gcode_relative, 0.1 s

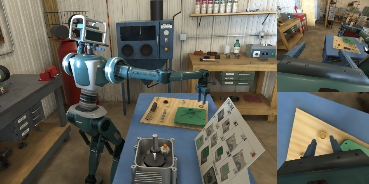R 359 -719 52, 0 -1 -100, -60 -80 1, 45. L 366 146 390, 41 -88 -24, -91 -39 -11, 110. Base. Camera -1023 -1064 682, 78 50 -37, 52 -85 -4

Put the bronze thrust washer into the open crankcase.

T1 G91 G1 X0.1 Y-0.2 Z-1.5 A0.3 B-0.1 C0.0 S45.1
